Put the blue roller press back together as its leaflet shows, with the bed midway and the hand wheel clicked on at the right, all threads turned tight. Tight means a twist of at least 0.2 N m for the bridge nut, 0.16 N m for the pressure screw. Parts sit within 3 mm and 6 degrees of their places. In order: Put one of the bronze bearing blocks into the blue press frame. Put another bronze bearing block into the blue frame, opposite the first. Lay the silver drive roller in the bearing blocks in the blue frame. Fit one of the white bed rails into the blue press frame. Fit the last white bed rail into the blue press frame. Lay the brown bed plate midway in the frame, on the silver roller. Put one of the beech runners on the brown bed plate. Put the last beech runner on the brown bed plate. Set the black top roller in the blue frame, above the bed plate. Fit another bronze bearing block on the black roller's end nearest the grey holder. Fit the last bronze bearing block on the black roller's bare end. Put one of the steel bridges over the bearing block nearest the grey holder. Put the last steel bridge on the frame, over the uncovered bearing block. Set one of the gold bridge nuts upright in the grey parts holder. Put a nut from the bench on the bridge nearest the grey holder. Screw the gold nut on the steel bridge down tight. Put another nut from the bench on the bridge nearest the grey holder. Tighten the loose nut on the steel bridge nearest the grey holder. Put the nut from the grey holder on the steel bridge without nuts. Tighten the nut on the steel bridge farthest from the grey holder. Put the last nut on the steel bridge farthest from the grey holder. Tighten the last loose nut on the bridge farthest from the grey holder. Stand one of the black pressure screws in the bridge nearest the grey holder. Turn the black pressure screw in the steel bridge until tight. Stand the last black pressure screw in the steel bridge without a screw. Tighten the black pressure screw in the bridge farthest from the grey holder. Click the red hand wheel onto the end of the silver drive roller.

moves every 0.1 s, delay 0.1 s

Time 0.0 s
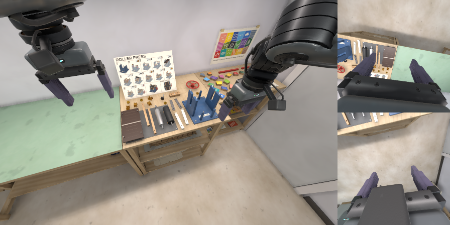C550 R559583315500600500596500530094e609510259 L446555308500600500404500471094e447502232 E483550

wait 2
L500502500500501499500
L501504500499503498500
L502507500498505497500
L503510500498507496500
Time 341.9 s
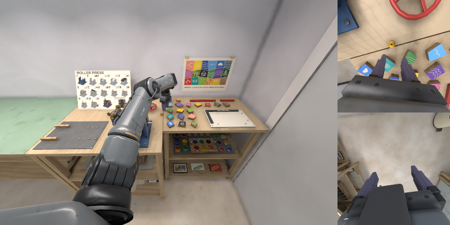C536 R574588152500600500512500401094e510515113 L492635443500600500541500591042e476557365 E583536

L488503500500482500500
L489505500500482500500
L491508500500484500500
L493512500500486500500
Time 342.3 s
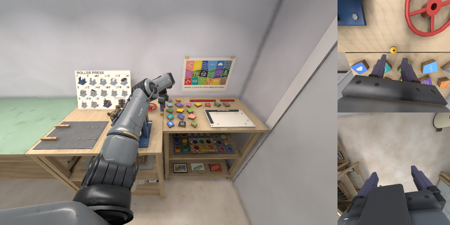C536 R574588152500600500512500401094e510515113 L487637443500600500514500599042e473559366 E583536

L495515500500490500500
L498516500500496500500
L499511500
hold
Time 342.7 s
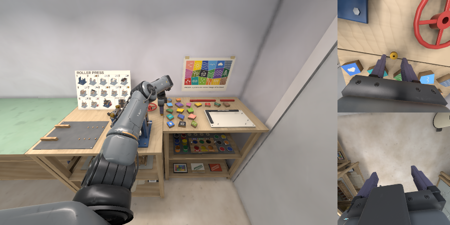C536 R574588152500600500512500401094e510515113 L485643443500600500499500600042e471562367 E583536

L501500501500500500500
hold
hold
hold
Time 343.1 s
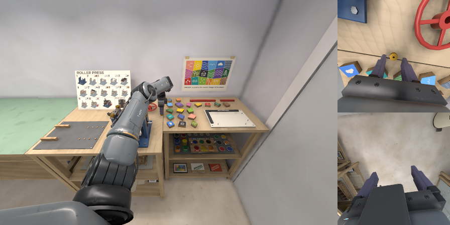C536 R574588152500600500512500401094e510515113 L485644443500600500499500600042e471563367 E583536

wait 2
L500506500
L499513500
L499516499
L499514500
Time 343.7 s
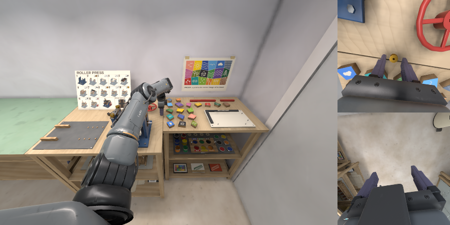C536 R574588152500600500512500401094e510515113 L485648443500600500499500600042e471564368 E583536

L500508500
hold
hold
L500500500500500500460
L500500500500500500460
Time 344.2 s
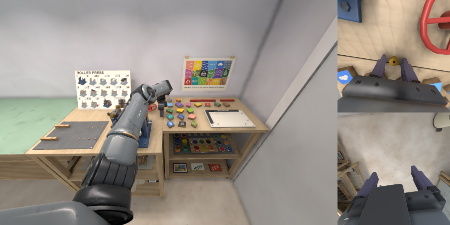C536 R574588152500600500512500401094e510515113 L485650443500600500499500600042e470565368 E583536

L500500500500500500460
hold
hold
L500500500500500500471
hold
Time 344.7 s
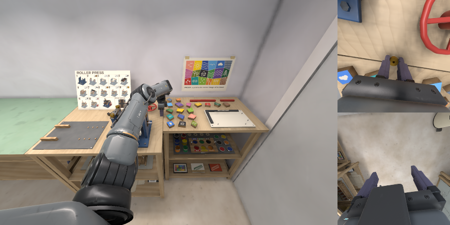C536 R574588152500600500512500401094e510515113 L485650443500600500499500600023e470565368 E583536

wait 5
L500489500
L502477498500499500500
L508469491500498500500
L513468481500498500500
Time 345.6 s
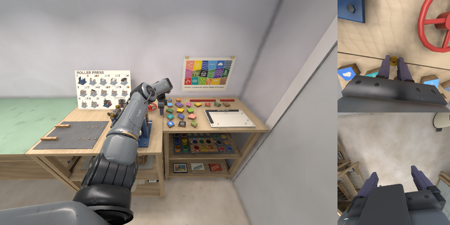C536 R574588152500600500512500401094e510515113 L486646443500600500498500600023e470563368 E583536

L516473476499497500500
L516479474499496501500
L516482474499496501500e480487496
L521480470500495500500e481479494
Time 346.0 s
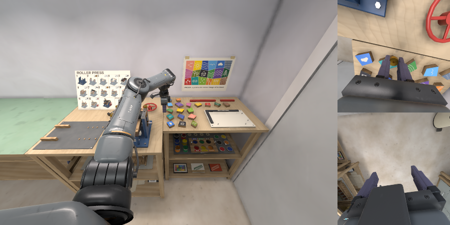C536 R574588152500600500512500401094e510515113 L492634434500600501494499600023e462556367 E583536

L525478464500494500500e483471490
L527479460499493500500e489469488
L528480459499493500500e496469487
L529480459499493499500e500468485
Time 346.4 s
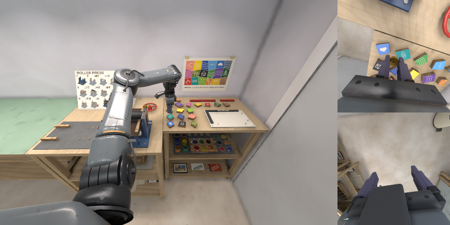C536 R574589152500600500512500401094e510515113 L502625419499600501485499599023e455545363 E583536

L529480459499493499500e504467483
L529480458499493500500e509467482
L530481458499493500500e510472483
L530482458499493500500e509482488
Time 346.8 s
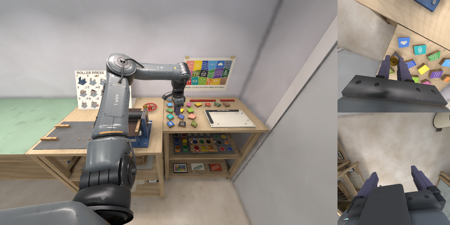C536 R574588152500600500512500401094e510515113 L515616401499600501474499597023e457531355 E583536

L530482458499493500500e510485489
L531481459499493499500e513482486
L530482459500493500500e514484487
L530482458500493500500e514488490
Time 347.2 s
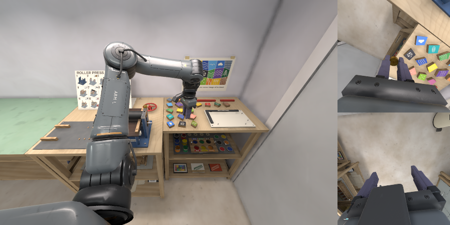C536 R574588152500600500512500401094e510515113 L529606380500600501462499593023e463521348 E583536

L530482458499493500500e515490491
L528483461499495500500e516491490
L526484464499496500500e516491489
L520487471
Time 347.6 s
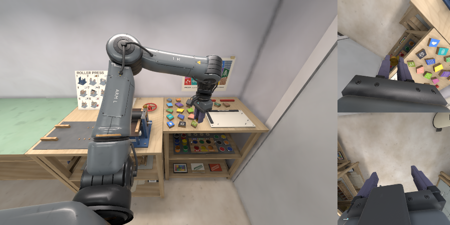C536 R574588152500600500512500401094e510515113 L540600364499600501455499589023e468517345 E583536

L514490480500499499500
L507495490
hold
L501500500
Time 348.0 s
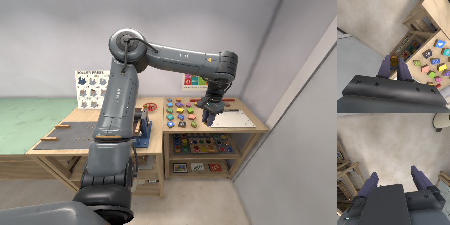C536 R574588152500600500512500401094e510515113 L547595355500600501452500588023e472515342 E583536

hold
hold
B499500506
B499500517
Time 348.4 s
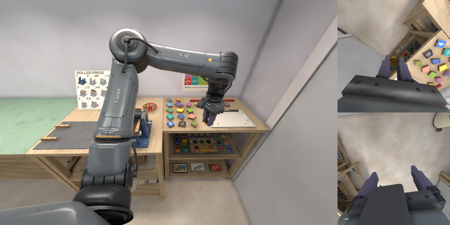C536 R574588152500600500512500401094e510515113 L547595355500600500452500588023e472515342 E583536

B500500531
B500500544
B500500555
B500500563
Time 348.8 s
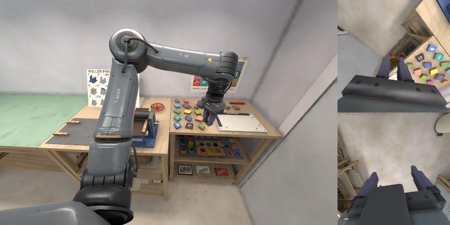C536 R574588152500600500512500401094e510515113 L547595355500600500452500588023e472515342 E583536

B500500569
B500500572
L500500500500500501500 B500500572
B500500569
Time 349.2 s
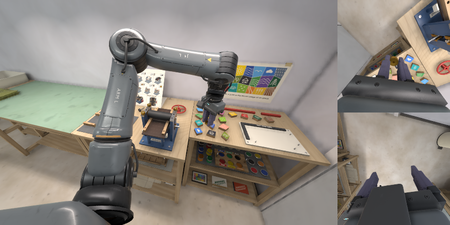C536 R574588152500600500512500401094e510515113 L547595355500600500452500588023e472515342 E583536

B500500563
B500500554
B500500544
B500500532
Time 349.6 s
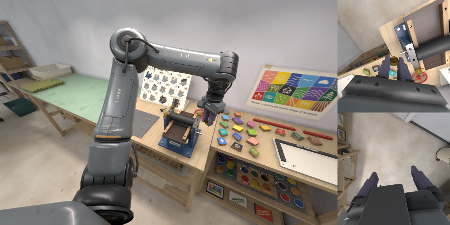C536 R574588152500600500512500401094e510515113 L547595355500600500452500588023e473515342 E583536

B500500518
hold
hold
L499501500 B500500500
